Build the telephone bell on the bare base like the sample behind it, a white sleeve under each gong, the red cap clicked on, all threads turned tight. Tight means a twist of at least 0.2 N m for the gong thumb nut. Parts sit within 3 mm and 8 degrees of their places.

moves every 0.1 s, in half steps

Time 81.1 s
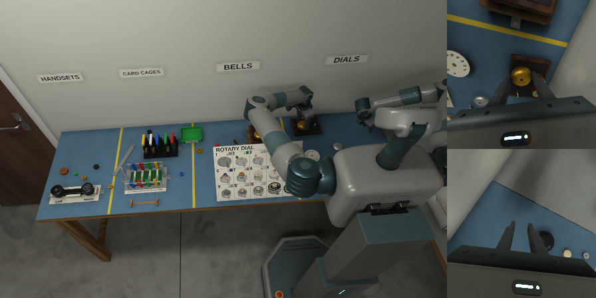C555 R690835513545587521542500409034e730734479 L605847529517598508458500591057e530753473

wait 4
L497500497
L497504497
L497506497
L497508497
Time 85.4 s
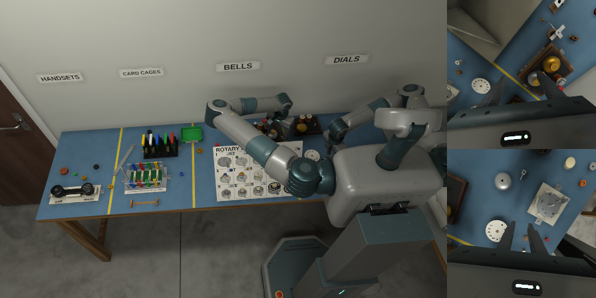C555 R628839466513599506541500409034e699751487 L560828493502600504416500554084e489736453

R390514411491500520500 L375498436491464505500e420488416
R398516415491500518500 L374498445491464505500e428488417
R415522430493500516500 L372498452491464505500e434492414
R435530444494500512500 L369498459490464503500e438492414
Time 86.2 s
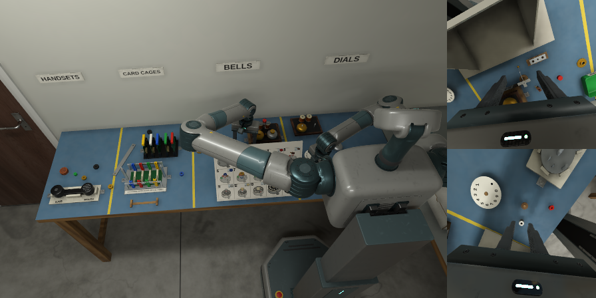C555 R607848450500600500541500409034e683765485 L517830480500600494401501515084e466734423

L392554477491466502500
L413572480493468503500e490524475
L442578485494474502500e502524499
L468576489494478502500
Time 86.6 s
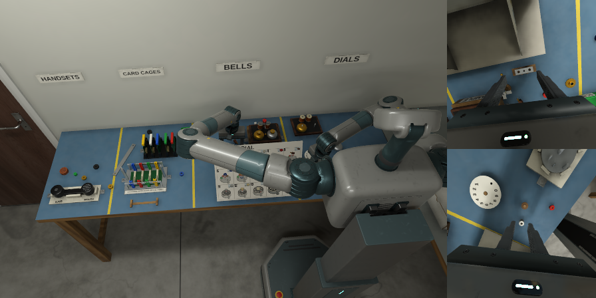C555 R607848450500600499541500409034e683766484 L502841477501599489400501497084e464738417

L488562494
L497544497498492501500
L500526497
hold
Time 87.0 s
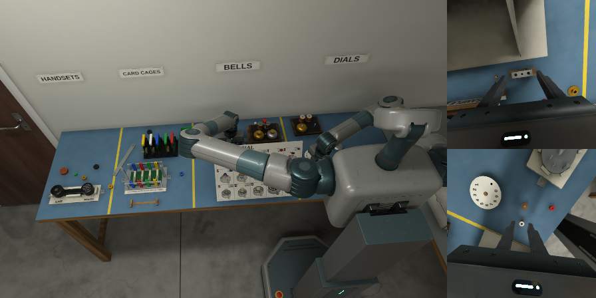C555 R607848450500600499541500409034e684766484 L501849477501599488400500492084e465741419

hold
hold
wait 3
L504496499
R504500499 L507496499
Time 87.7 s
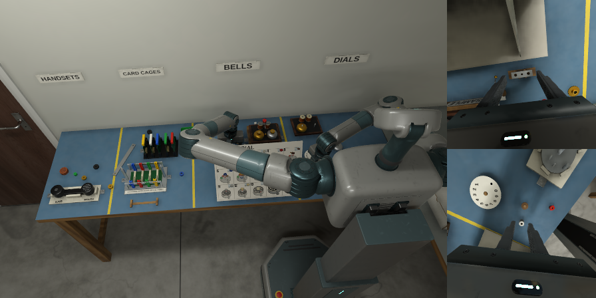C555 R607848450500600499542500409034e684766484 L501849477501599488400500492084e465741419

hold
hold
hold
hold
R499516496 L499510496
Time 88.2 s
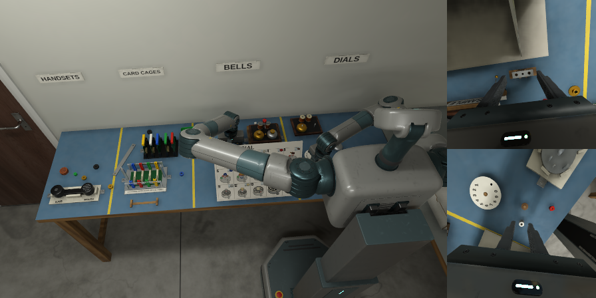C555 R608848450500600499542500409034e684766484 L502849477501599488400500492084e465741419

R498536494 L498522494
R498552494 L498532494
R500556497 L501534494
R503540497 L502524496
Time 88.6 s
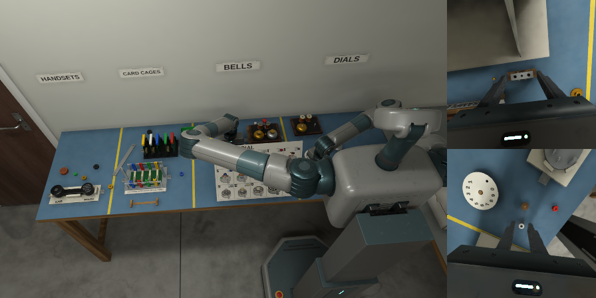C555 R607854449500600499542499409034e683770483 L501853476501599488400500492084e465743420

hold
R503506497
R502500499500500500466 L502498499500500500460
Re494494502 L502498499500500500460
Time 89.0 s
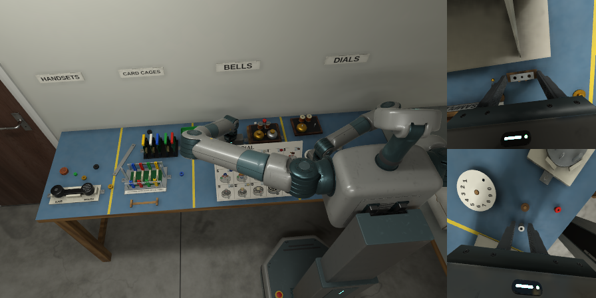C555 R607858449500600499541499409020e683772482 L501856476501599488400500492079e466744420

L502498499500500500460
L502498499500500500490
L502498499500500500490
L502498499500500500490
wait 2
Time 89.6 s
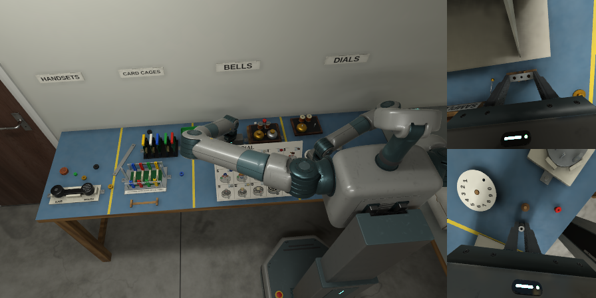C555 R607858449500600499541499409015e683771482 L501856476501599488400500492065e466744420

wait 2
R503478497 L503478497501502502500
R503454500500496500500 L509456498501506502500
R505418509501490502500 L530430502500516500500
R507398525502486499500 L555418505500528500500
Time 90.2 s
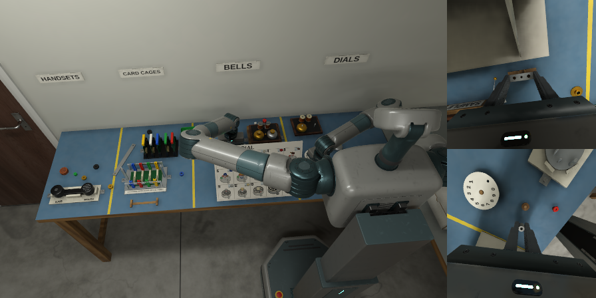C555 R607852450500600499543500410015e683768484 L502850476500599488400500496065e465742419

R513396554502482499500 L586424511500536500500e517474540
R518412583500480500500 L609438515500540500500e531478565
R524440609500478500500 L625456518500540500500
R526464625500478500500 L632470517498542501500
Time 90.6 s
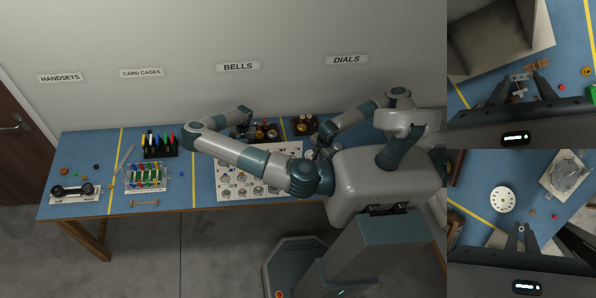C555 R609837462500600500553500415015e689754488 L518840479498599489401500517065e469738427

R528482634500478500500 L633478516500542500500
R528488637500478500500e541458503 L633484516499540498500
R528490637501478502500 L625486515499538498500
R528490637503478500500 L614488514500534500500
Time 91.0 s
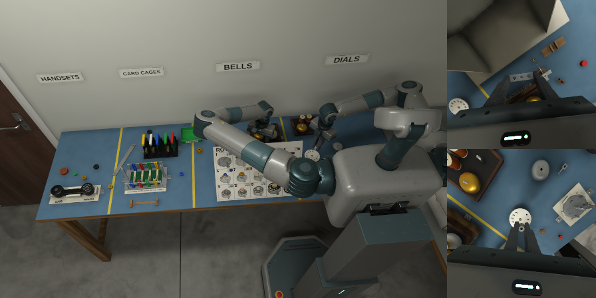C555 R614835484500600499563499423015e696747488 L539837482495599489408500539065e479739442

R528492637503478500500 L597490512500530500500e563500570
R528492637503478500500 L579492509502524499500
R528492637501478502500 L558492505502516499500
R526494635501480502500 L538494503500510500500
